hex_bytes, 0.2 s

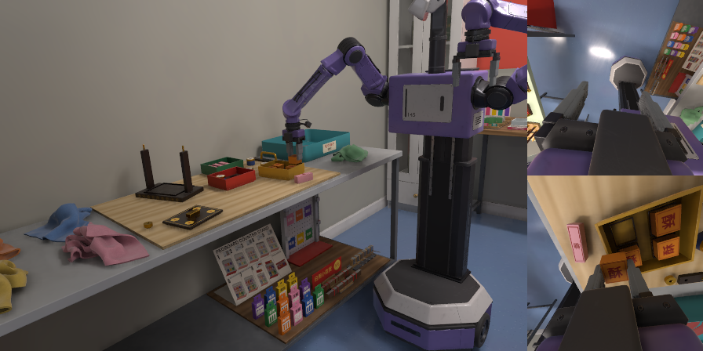R 111 404 1659, 2 100 0, -71 1 71, 42. L 648 101 1214, 0 100 0, -70 0 72, 94. Base. Camera 510, -2 28 96, 100 8 0

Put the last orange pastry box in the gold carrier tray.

9098C77FF7F1802736A93800800800800800800000800800800
